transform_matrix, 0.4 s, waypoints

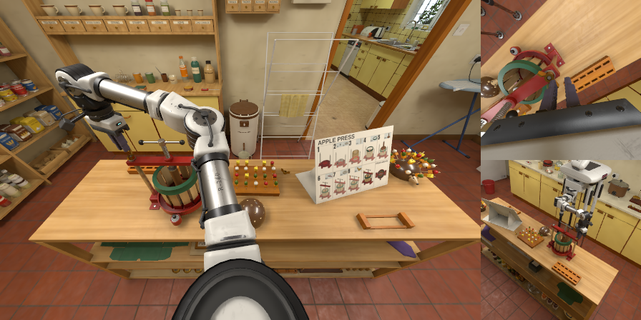R 694 417 305, 0 0 -100, 38 93 0, 16. Base. Head 0 44. Camera 252 0 667, 72 0 -69, 0 -100 0
matrix: -0.927 0.376 -0.001 0.694 0.376 0.927 0.001 0.417 0.001 0.000 -1.000 0.305; gripper: 0.016
base: 0.000 0.000 0.000
head: 0.000 0.768

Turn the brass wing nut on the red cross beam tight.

matrix: -0.925 0.379 0.000 0.680 0.379 0.925 -0.002 0.399 -0.001 -0.002 -1.000 0.305; gripper: 0.034
head: -0.007 0.767
